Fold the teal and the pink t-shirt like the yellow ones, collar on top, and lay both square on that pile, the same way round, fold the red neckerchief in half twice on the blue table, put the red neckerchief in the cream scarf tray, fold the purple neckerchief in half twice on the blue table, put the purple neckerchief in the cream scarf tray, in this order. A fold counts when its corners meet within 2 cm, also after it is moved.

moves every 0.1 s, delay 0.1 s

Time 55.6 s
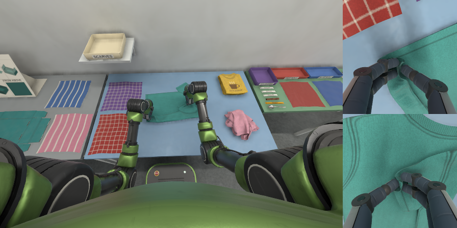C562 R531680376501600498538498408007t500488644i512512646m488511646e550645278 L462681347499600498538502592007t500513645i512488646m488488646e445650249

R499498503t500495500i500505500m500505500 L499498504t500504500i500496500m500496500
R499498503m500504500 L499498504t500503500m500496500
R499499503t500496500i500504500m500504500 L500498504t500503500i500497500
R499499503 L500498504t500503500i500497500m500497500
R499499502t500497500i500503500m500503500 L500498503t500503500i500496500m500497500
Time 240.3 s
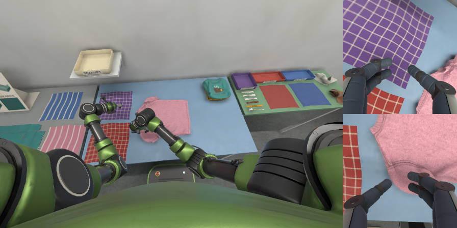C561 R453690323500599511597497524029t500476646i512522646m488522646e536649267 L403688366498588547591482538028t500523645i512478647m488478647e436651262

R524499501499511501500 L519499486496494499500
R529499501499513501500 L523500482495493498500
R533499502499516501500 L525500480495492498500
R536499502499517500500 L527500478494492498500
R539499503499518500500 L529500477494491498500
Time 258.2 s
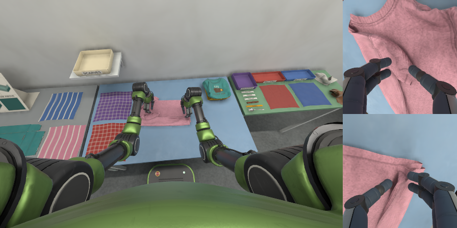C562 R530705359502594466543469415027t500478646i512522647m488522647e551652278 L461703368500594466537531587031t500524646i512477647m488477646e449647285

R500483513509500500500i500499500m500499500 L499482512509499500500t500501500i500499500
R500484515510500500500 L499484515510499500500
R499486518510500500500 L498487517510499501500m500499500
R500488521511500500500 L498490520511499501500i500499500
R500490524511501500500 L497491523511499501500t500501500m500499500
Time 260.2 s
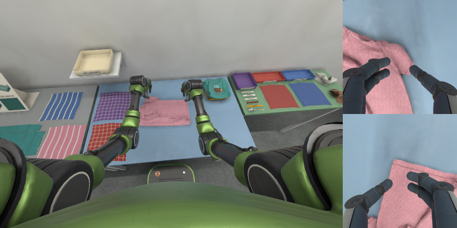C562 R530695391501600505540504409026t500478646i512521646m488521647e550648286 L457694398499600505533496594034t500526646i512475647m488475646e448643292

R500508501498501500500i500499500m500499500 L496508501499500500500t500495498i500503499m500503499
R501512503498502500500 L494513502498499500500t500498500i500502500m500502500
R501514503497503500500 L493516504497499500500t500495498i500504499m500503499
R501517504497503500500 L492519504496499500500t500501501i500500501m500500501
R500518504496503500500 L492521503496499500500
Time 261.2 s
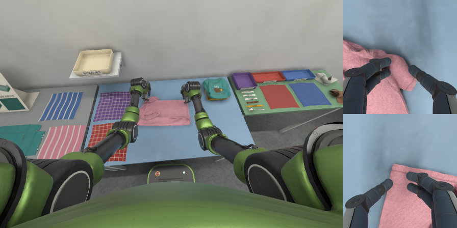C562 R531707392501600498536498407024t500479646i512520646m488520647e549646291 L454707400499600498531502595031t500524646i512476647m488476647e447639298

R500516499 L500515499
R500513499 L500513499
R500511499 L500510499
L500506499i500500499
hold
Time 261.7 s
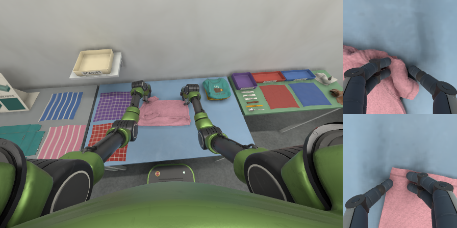C562 R531712393501600498535498406024t500479646i512520646m488520647e549645292 L454712400499600498531502595031t500524645i512476647m488476647e447638299

hold
hold
R501503498t500501500 L500503498t500498500i500502501m500502500
Rt500506498i500496499m500496499 Lt500496499i500502500m500504499
R501503497t500513495i500491497m500491497 L499503497t500497500i500502501m500504500
R501503496t500517493i500487496m500487496 L499503496i500501500m500502500
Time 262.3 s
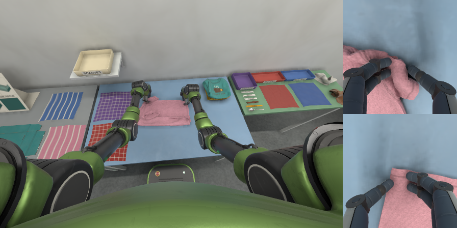C562 R531713393501600498535498406020t500482645i512519646m488519646e549645293 L454712400499600498531502595028t500522645i512477646m488478646e447638300

Lt500492498i500506499m500506499
R501501497t500508497i500492498m500492498 L499502496t500486495i500511497m500511497
R501500497t500505499i500495499m500494499 L499502496t500484494i500513497m500513496
R501500497i500495499m500494499 L499501496t500488495i500511497m500511496
R501500496t500506498m500494498 L500500496t500492498i500508499m500508498
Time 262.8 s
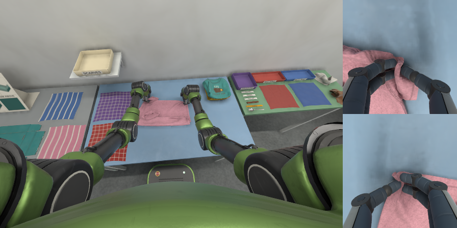C562 R531713392501600498535498406000t500494641i512508643m488510644e549646292 L453713399499600498531502595003t500508641i512488643m488489644e447638299

R502501496t500507498i500494499m500493498 L500500496t500494498i500506499m500507499
R502501496m500493498 L500500496
R502501496i500494498 L499500496t500492497i500506498m500507498
R502501496t500508497i500494498m500492498 L499500496m500507497
R501501496t500509496m500492497 Li500506499
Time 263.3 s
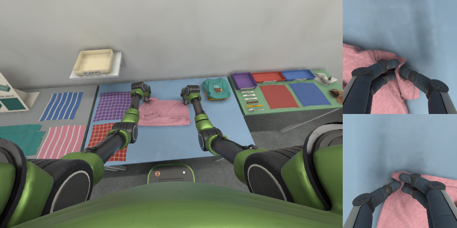C562 R531713391501600498535498406000t500494642i512507644m488509644e550646291 L453713398499600498531502595000t500508641i512490643m488491644e447639298

R501501496i500493497 L499500497m500508498
R501501496m500492497 L499500497i500507498
R501501496 Lt500491496m500508497
L500501497t500490496i500507498m500508497
hold
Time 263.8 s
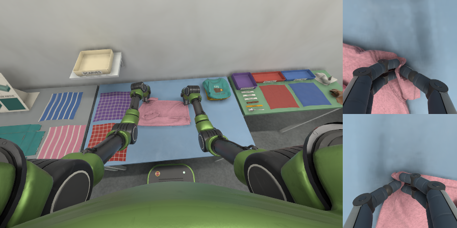C562 R531713390501600498535498406000t500494642i512507644m488508644e550647290 L453713398499600498531502595000t500508642i512491644m488491645e447640297

hold
Lm500508497
R501501498 L500500498
R501499498 L500497497m500509497
R501496497 L500492495t500490496
R501493496m500492497 L500487493i500507497
R501489496 L501482492t500489495
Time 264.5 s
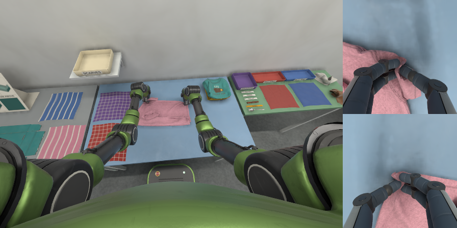C562 R532712390501600498535498406000t500494642i512507644m488508645e550647289 L453712397499600498531502595000t500507643i512492644m488491645e447641296

R501488496t500509496 L501481492i500508497m500510496
R500489496 L501483493
L501489494
R500496498 L500493497
hold
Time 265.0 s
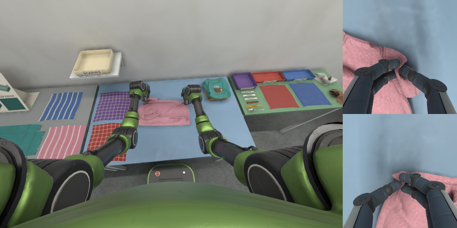C562 R532709389501600498535498406000t500494642i512507644m488508645e550648288 L453706394499600498531502595000t500507643i512492645m488491645e447643292

Rm500491496
L500499499
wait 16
R500498498501500500500 L500496497501500500500
R500496497503500500500 L501493495503500500500
R500495496504500500500 L501490493504500500500
R500494495505500500500 L501488491505500500500
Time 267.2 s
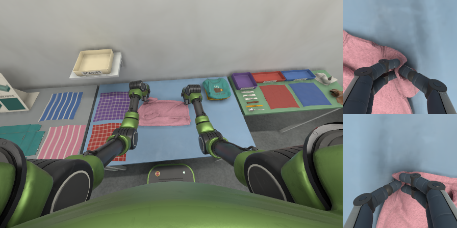C562 R532709388501600499535498406000t500494642i512507644m488508645e550648287 L453705394499600499531502595000t500507643i512492645m488491645e447644291

R500493495505500500500 L501487490505500500500
R500493495506500500500 L501486490505500500500
R500493494506500500500 L501487489506500500500
R500494493507500500500 L501487487507500500500
R500495493507500501500 L501489485508500500500
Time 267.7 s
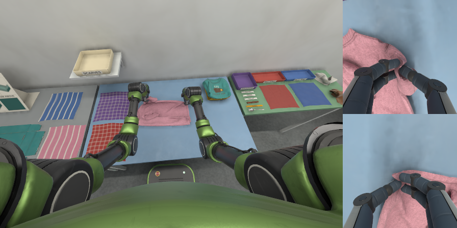C562 R532706387501600506535505407000t500494642i512507644m488508645e551650282 L453700391499600506531495595000t500507643i512492645m488491645e447648284

R500496492508500501500 L502490484508500500500
R500497492509500501500 L502492483509500501500
R500498490510500500500 L502494483510500501500
R500500490511500500500 L501496481510500501500
R500499489512500500500 L501497480511500500500
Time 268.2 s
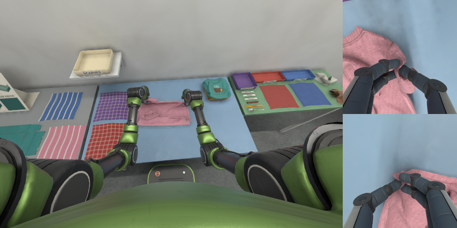C562 R532705385500599516535515408000t500494642i512507644m488508645e552653274 L454697385498599517531484594000t500507643i512492644m488492645e447652273

R500500489513500500500 L501498478512500500500
R500500488513500500500 L501498478512500500500
R500500489513500501500 L502499478512500500500
R501500490513500501500 L502499480511500500500
R501501491512500501500 L502501481510500501500
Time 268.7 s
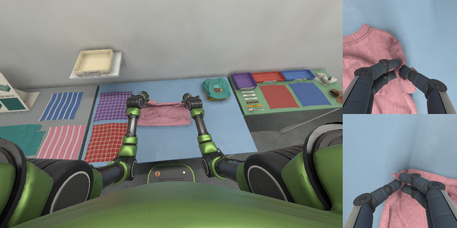C562 R532705381500595532535530411000t500494642i512507644m488508645e553656262 L454696378498595532531470590000t500507643i512492644m488492645e447656258

R500501491511500500500 L501503483509500501500t500489495
R500503491510500500500i500493497 L501505485509500500500
R500503492510500500500 L501508486508500500500
R500505492509500500500 L501509486507500500500
R500504493508500500500 L501511487507500500500
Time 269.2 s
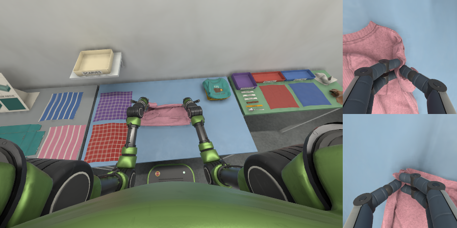C562 R532706379500589546535543417000t500494642i512507644m488508645e555657254 L455697372498590543531459586000t500507643i512492644m488492645e446657247

R500505494507500500500 L501511488506500500500
R501505495507500500500 L500511489506500500500
R501505495506500500500 L500510491505500500500
R500505496505500501500 L500509492504500500500
R500503497504500501500 L500506495
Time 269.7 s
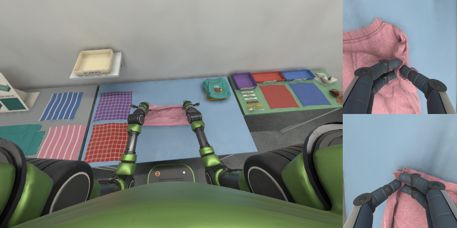C562 R532708377500584554535551422000t500494642i512507644m488508645e556658249 L455702368498586551531453582000t500507643i512492644m488492645e446657239

hold
L500501498501500501500
hold
hold
hold
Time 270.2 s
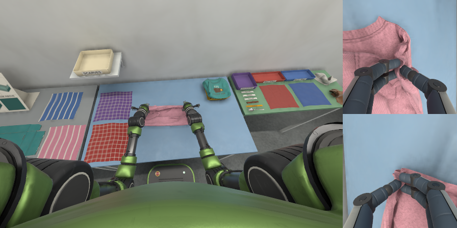C562 R532709376499582557535554423000t500494642i512507644m488508645e556658248 L455703367497585553532451581000t500507643i512492644m488492645e446657237

R500499498 L500500497
R500500496 L501501495501500500500
R500500493 L501502492
R500501491501500500500 L501502490502500500500
R500501490 L501502489502500500500
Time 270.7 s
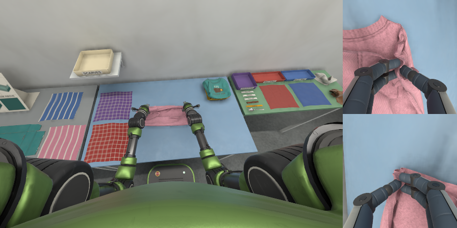C562 R532709375499582557535554423000t500494642i512507644m488508645e556658247 L455704366497585553532450581000t500507643i512492644m488492645e446657236

R500501490 L501502489502500500500
R500501491501500500500 L501503490502500500500
R500501492 L501502491
hold
R500500497
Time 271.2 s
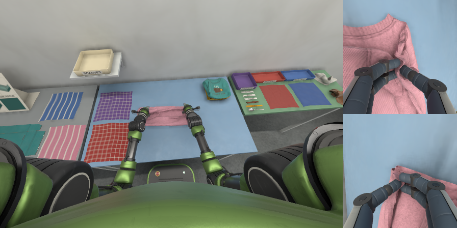C562 R532709372499581558535555424000t500494642i512507644m488508645e557657244 L455705362497583555532448580000t500507643i512492644m488492645e445657232

hold
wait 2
R500499498499499500500m500492497 L500499498499500500500
R500498496497499499500t500505498i500496499m500495498 L500499496497500500500t500493497i500505498m500506497
R501497495495499499500t500497501i500502501m500501500 L500498495496501500500t500501501i500499501m500499500
R501497494494499499500t500490504i500508503m500507502 L500498494495501500500t500508502i500493502m500494501
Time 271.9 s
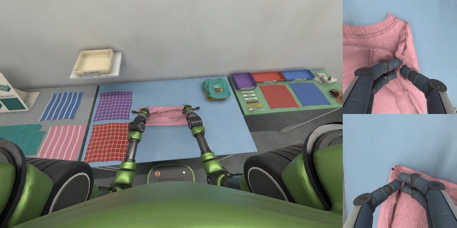C562 R532710371499582558535554424000t500494642i512507644m488508645e557657243 L455705362497584555532449580000t500507643i512492644m488492645e445657231

R501497494493499499500t500489504i500509503m500508502 L500497494494501500500t500510502i500492502m500493501
R501497493493499499500t500490503i500508502m500508502 L500497494494501500500t500510502i500491501m500493501
R501497494492498499500 L500497494493501500500i500495501m500495501
R501497493492498499500t500496500i500503500m500504500 L501497494493501500500t500504500i500496500m500495500
R501497494492498499500i500503500m500503500 L501497494493501500500t500502500m500497500
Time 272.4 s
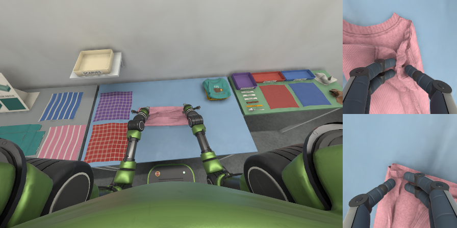C562 R532709369499587550537547420016t500483646i512516647m488516647e557657243 L455704359498588548533455583017t500518646i512483646m488484646e445657232

R500497493493499499500t500497500i500503500m500503500 L501497494494501500500t500503500i500497500m500496500
R501497494493499499500t500497500i500503500m500503500 L501497494494500500500m500498500
R501498493493499499500t500497500i500503500m500503500 L500497494494500500500t500503500i500497500m500497500
R501497494493499499500i500503500m500503500 L500497495494501501500i500497500
R501497494494499499500 L500497495494501501500i500498500
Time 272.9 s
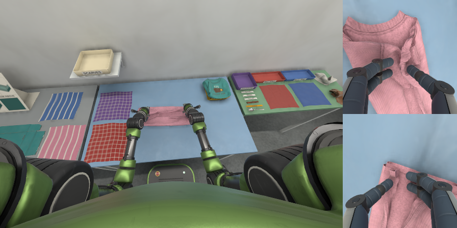C562 R532708367500591541539538416024t500478646i512520647m488520647e557658245 L456704357498592540534463586025t500522646i512480647m488480646e445657233

R500496495494499499500t500499500 L500495496495502501500
R500494496494498499500 L500493496495502501500
R500491496494498499500 L500491496494503501500
R501487496494497499500 L500489495493504501500
R501485495493497499500 L499486495493505501500
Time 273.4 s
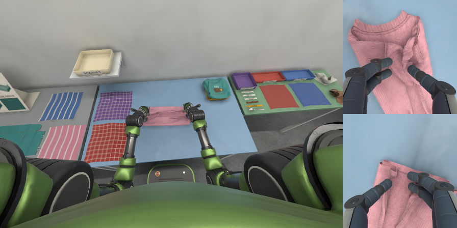C562 R532707365500594533541530414028t500477646i512522647m488522647e556658246 L456702355498594533536470588027t500523645i512478647m488478646e445657235

R501483495492496499500 L498484494492506501500
R501481495491495498500 L497482494491507502500
R501479495490494498500 L496481493490509502500
R502477496489493498500 L494481493489510502500
R502475496489493498500 L491480493489511501500
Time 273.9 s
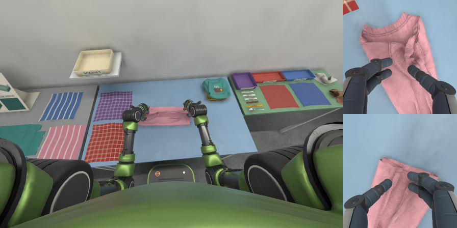C562 R533700363500597523547520414028t500477646i512522647m488522647e556657250 L455696353498597523544480588027t500523645i512478647m488478646e446657239

R502475497489492498500 L488480492489512501500
R501475497489492499500 L486480492489512501500
R501477498490493499500 L486482492490511501500
R502479498491494499500 L487484493491509501500
R501484499494496499500 L491489495494506501500
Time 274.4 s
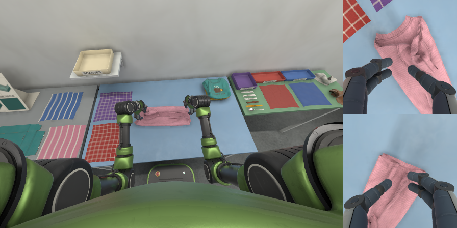C562 R533691361501600509555507417028t500477646i512522647m488522647e555657259 L451689350499600509557493582028t500523645i512478647m488478646e446657247

hold
hold
L500498498499501500500
hold
hold
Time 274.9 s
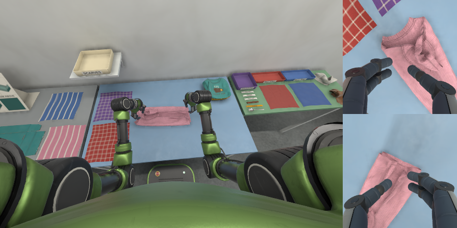C562 R534688361501600504558502419028t500477646i512522647m488522647e554656262 L448686349498600504562498579028t500523645i512478647m488478646e445657251

hold
R498502500502500500500t500501500i500499500m500499500 L496503502499501501500t500501500i500499500m500499500
R495504502505500500500 L492505504497503502500
R492507503508500501500t500505499i500496499m500496499 L487508506496505504500
R491508505510500501500t500501500i500499500m500499500 L484510507494506505500
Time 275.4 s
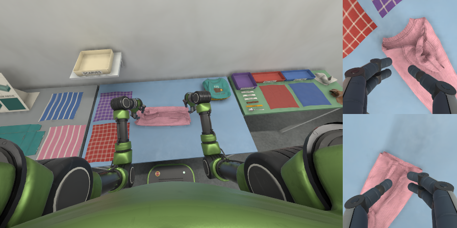C562 R533688362501600506558504419027t500478646i512521647m488521647e554656262 L447687350497600502563500578029t500524646i512478647m488477646e445657252

R490510505512500501500t500505498i500496499m500496499 L482512508493507506500
R489511506514500501500t500502500i500497500m500497500 L482513509492508506500
R489514505515500501500t500505499i500496499m500497499 L482515510492509506500
R489515505516500501500t500501501i500498500m500498500 L483516509491510507500
R491517504516500501500t500502500i500498500m500498500 L484517508491509507500
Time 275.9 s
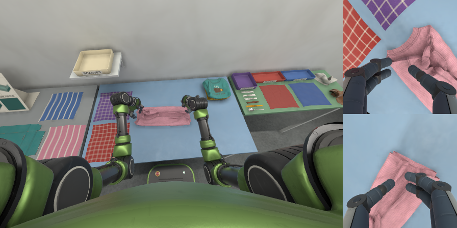C562 R529693365500597522558518421017t500483645i512517646m488517646e555657255 L440693353489599493570513570029t500524646i512477647m488477646e444656260

R492518503515500501500t500506498i500494499m500494499 L486518507492509507500
R494519502513500501500t500501500i500500501m500501500 L490519505493508506500
R496519501511500501500t500506498i500496499m500496499 L494520503495506505500
R498519500508500501500t500498502i500501501m500500501 L497520501496504503500
R499519499t500503499i500496499m500496499 L499520500498503502500
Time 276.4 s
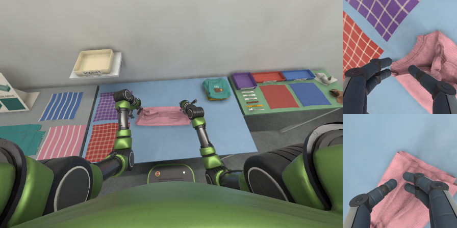C562 R526700367499592539558533425010t500487644i512513646m488514646e556657248 L435700355480597484576525560029t500524646i512477647m488477646e443654268

R500519499t500497502i500501501m500500501 L500519500
R500519499t500498501 L500519499500500500500
R500518499 L500518499
R500517499499500500500i500501500 L500517499
R500515499 L500515499
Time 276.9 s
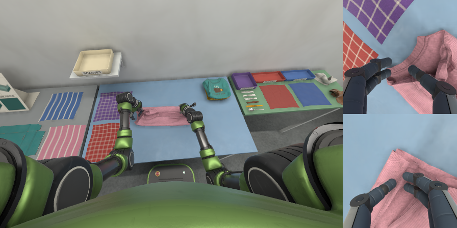C562 R526707367499591542558535426012t500485646i512514647m488514647e556658246 L435708356479596483576527559029t500524646i512477647m488477646e443654269

R500512500 L500512499501500500500
R501508500 L500508499
hold
hold
R500502499m500502501 Lt500502501
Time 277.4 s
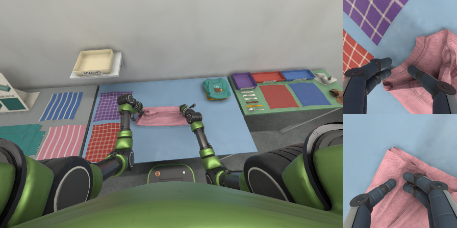C562 R526711367499591541558534426011t500485646i512514647m488512646e556658247 L435711356479597484576526559028t500523645i512477647m488477646e443654268

Rm500503501
Lt500503501
Rm500504502
Lt500504501
Rm500505502 L500502498
R500501502 L500502495
R500501506500499500500m500506502 L501502492t500504502
R501501509500498500500 L502502488t500505502
R501501511500497500500m500506502 L503502486499499500500
R501502513500496500500 L505503483
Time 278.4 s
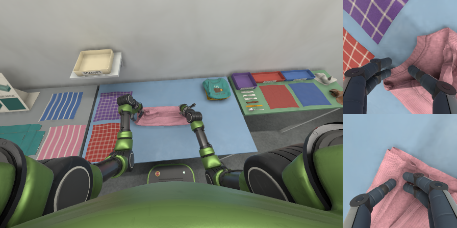C562 R526711368498591541558534426011t500485646i512514646m488513646e556658249 L435711355479597485576526559029t500523645i512477647m488477646e443654267

R501502515500496500500 L506503482
R500502517500496500500m500506503 L507503480
R500501518500496500500m500506503 L507503479
R498502519500495500500 L508503477
R498502520500495500500m500506503 L509503476
